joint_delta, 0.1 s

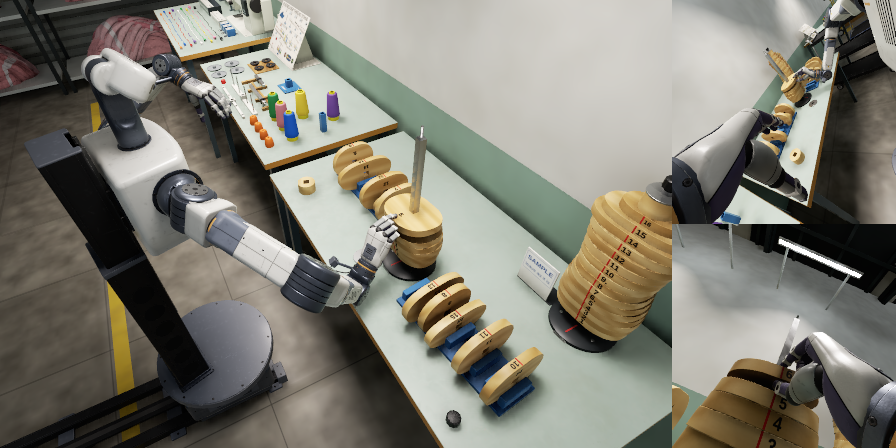R joints 68 76 -122 96 -88 -94 165, 521 -442 205, 100 9 4, -4 1 100, 7, tips 14 32 124, 16 63 126, 7 45 63, -10 43 56, -22 42 51. L joints 7 68 26 130 121 -78 -26, 355 251 334, 12 -32 -94, -32 88 -34, 96, tips 15 12 123, 21 -106 124, 4 -106 125, -13 -107 122, -28 -104 102. Torso joints 594. Base. Camera -110 -998 998, 44 58 -69, 76 -65 -6

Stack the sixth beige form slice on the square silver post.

R500499500499500499500499t501499500i500501501m500500501r500500500l500500500 B500500500
